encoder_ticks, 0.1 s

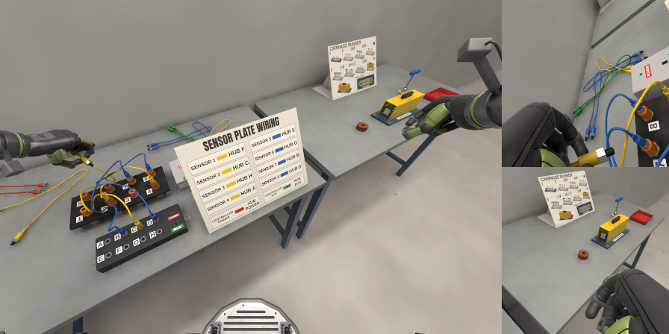R joints 54 81 -30 121 67 -80 84, 468 -360 341, 29 37 -88, 77 -63 -1, 11, tips 17 29 106, 17 65 108, 6 44 74, -10 40 66, -22 39 60. L joints 22 60 7 80 83 -73 -48, 508 504 199, 24 2 -97, -81 56 -19, 2, tips 19 -34 106, 18 -57 108, 7 -45 62, -10 -43 56, -22 -42 51. Torso joints 453. Base. Head 0 48. Camera 101 1 620, 67 0 -74, 0 -100 0
2664,2965,1702,3426,2807,1132,3006,11,17,29,106,17,65,108,6,44,74,-10,40,66,-22,39,60,2298,2726,2124,2963,2991,1222,1503,2,19,-34,106,18,-57,108,7,-45,62,-10,-43,56,-22,-42,51,453,0,0,2048,2048,2595

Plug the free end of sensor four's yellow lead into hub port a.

2664,2965,1701,3426,2807,1132,3006,11,17,29,106,17,65,108,6,44,74,-10,40,66,-21,39,59,2185,2726,2216,3024,3041,1228,1404,0,20,-50,97,22,-42,99,7,-45,62,-10,-43,56,-22,-42,51,453,0,0,2048,2047,2594
